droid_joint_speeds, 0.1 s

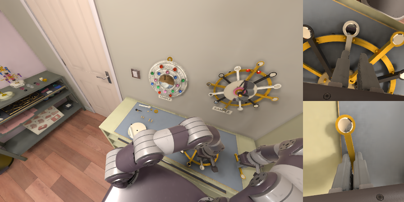R joints 34 38 34 80 0 27 -44, 408 -423 848, 0 0 -100, -18 98 0, 9. L joints -53 46 22 77 0 35 65, 340 -181 865, 0 0 -100, -21 98 0, 19. Torso joints 732. Base. Camera 17 29 1610, 64 29 -71, 41 -91 0

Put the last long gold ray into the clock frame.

[-0.40, -0.37, 0.13, 0.38, 0.03, -0.14, -1.03, 1.00, 0.46, -0.58, 0.28, 0.67, 0.00, -0.36, -0.47, 0.80, 0.000, 0.000, 0.000, 0.00]
